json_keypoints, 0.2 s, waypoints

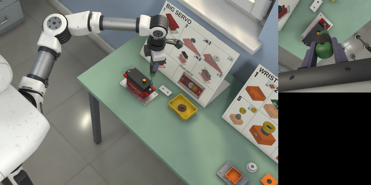R 788 -122 261, 1 0 -100, -61 -79 0, 31. Camera 7 -647 1494, 43 33 -84, 66 -75 5
{"arm": {"points": [787.0, -121.8, 380.5, 804.0, -101.9, 260.6, 772.8, -142.4, 260.4]}}

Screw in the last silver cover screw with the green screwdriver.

{"arm": {"points": [788.0, -122.1, 380.7, 792.4, -101.1, 260.8, 786.6, -142.3, 260.6]}}
